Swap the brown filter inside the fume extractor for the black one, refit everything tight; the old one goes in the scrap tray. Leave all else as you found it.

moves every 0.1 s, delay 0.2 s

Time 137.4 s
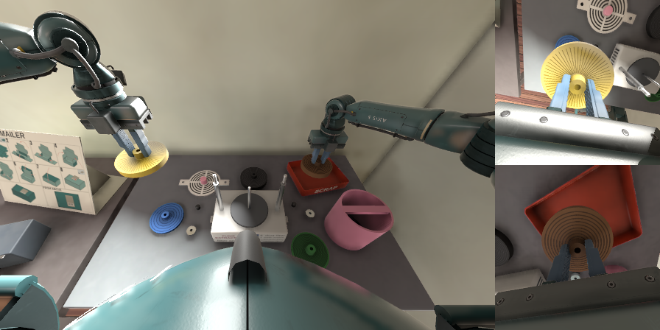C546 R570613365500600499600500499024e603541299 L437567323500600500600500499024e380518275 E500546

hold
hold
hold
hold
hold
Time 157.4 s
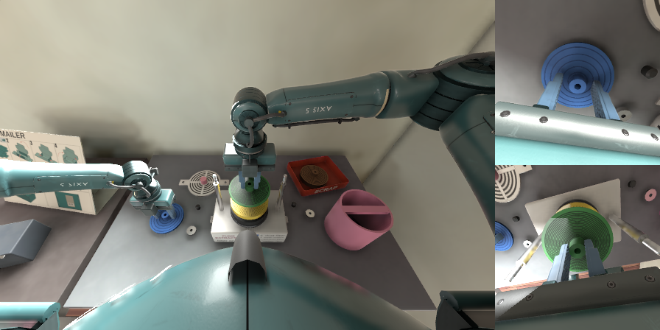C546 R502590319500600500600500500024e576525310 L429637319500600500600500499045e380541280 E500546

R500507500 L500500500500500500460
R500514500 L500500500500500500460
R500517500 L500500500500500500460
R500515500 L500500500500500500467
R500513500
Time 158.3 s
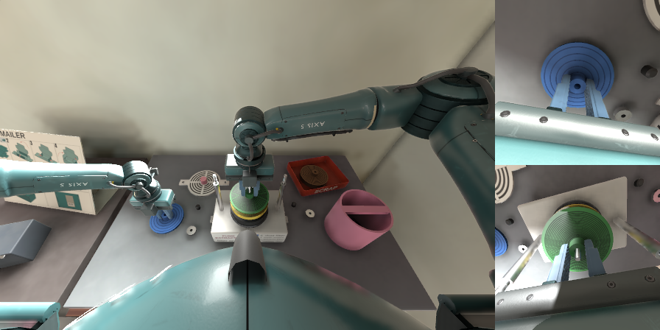C546 R502600319500600500600500499024e575530311 L429637318500600500600500499024e380541280 E500546

R500501500500500500521 L500491500
R500500500 L502480500
L506467500
R500498500 L512457500e499483497
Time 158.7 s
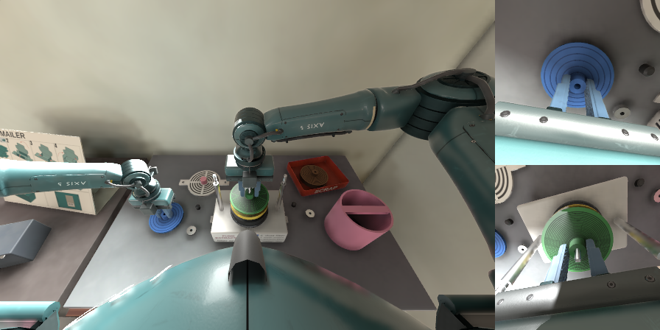C546 R502600319500600500600500499032e575530311 L430634318500600500600500499024e380541279 E500546

R500494500 L518454500e501480501
R500489500 L523454499e507481507
R500481500 L526455499
R501474500 L526456499
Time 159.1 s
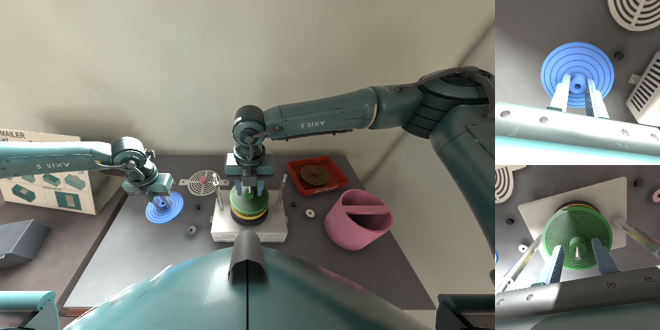C546 R502598319500600500600500499045e575530311 L436616318500600500600500499024e379534277 E500546

R506463500500496500500 L525455499
R513456498500490500496 L525455499
R526460497500482500500 L526455499
R539470496499476500500 L526455500e517475511
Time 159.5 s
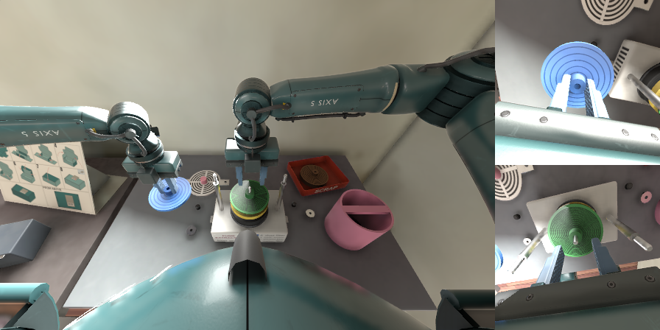C546 R504584319500600500600500504045e577524310 L447595318500600500600500499024e383526281 E500546

R548484495499474500500 L528457500e519474511
R552496494500473500500 L532461499
R552504494500473500500 L539472499
R552509495499473499500 L546483500
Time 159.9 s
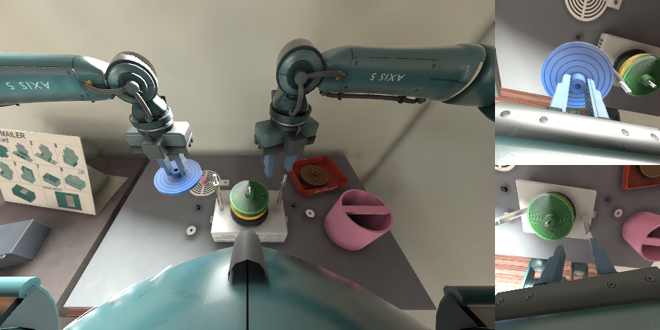C546 R522573317500600500592500539041e593520303 L459576318500600500600500499024e390515286 E500546

R551516495499473499500e542513467 L550493500
R549521495500474500500 L551499499
R548523495500474500500 L551501498
R548524495499474500500 L550501499e546493516
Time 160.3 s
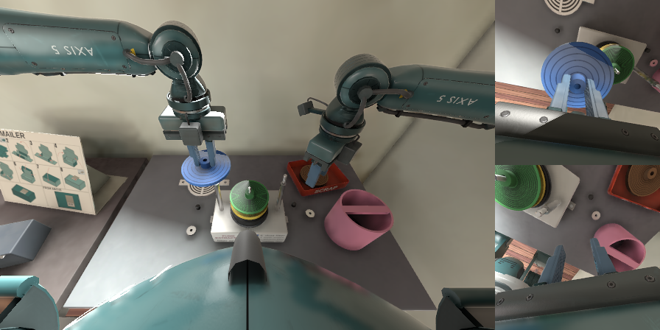C546 R545579314500600500569500573041e613526290 L479570318500600500600500499024e405508296 E500546

R548524495499473500500 L543505500
R547524494500473500500 L532512500
R545523495500474500500 L517524500
R543521495500476500500 L505534500
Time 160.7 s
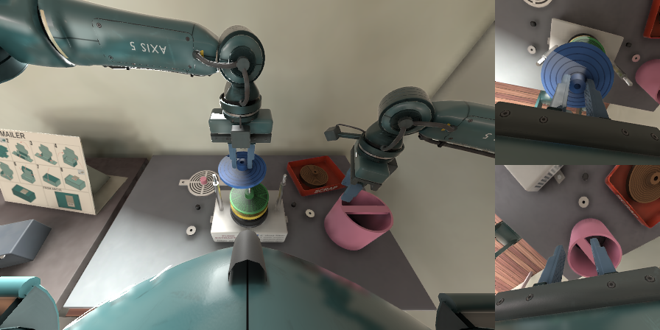C546 R566589312499600500535501594041e627534272 L499571318499600500600501499024e425506303 E500546

R533517497500481500500 L500531500
R522511498500487499500 L499522500
R511505499 L499511500
R503501500500498500500
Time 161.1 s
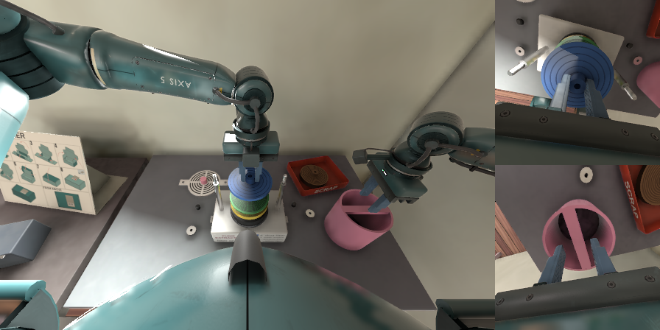C546 R583598310500600500504500600041e633538256 L502584318500600500600500499024e430512307 E500546

hold
hold
R499507500 L500504501
R499514500 L500507501
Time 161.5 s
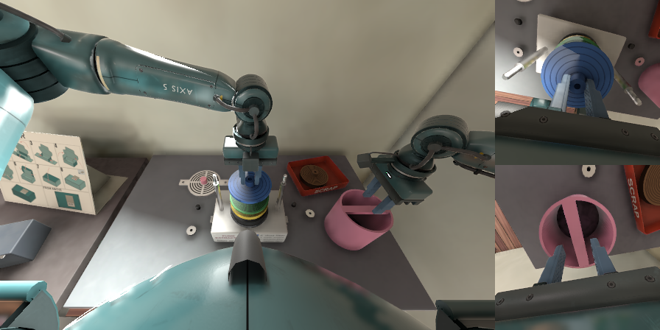C546 R585598310500600500500500600041e634538254 L502586318500600500600500499024e430513307 E500546

R500516500 L500508501
R500514500 L500508500
R500512500 L500508500
R499510500 L500507500
